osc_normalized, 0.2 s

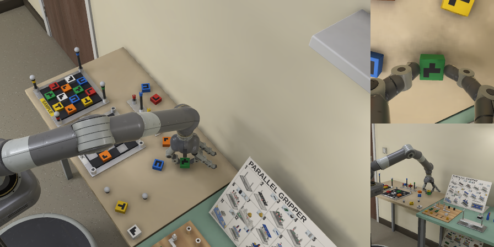R 677 -249 47, 4 -3 -100, 74 -67 5, 36, tips 0 -31 176, 30 115 165, 0 28 178, -30 115 165. Base. Camera 18 -880 1476, 43 43 -79, 75 -66 5

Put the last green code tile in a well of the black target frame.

[-0.118, 0.172, 0.129, 0.000, -0.001, -0.103, 0.73, 0.000, 0.000, 0.000, 0.000, 0.000, 0.000, 0.000, 0.000, 0.000, 0.000, 0.000, 0.000, 0.000, 0.000, 0.000]
